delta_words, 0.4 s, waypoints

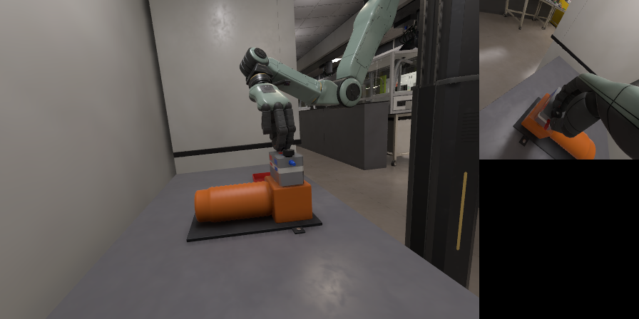R 98 75 567, 0 100 0, 17 0 -98, 24, tips 19 35 148, 32 77 150, 9 79 150, -13 50 72. Camera 260, -2 19 98, 100 10 0

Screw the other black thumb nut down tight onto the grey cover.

R cw 6 close 18t501504500i499498500m500495500r500498508
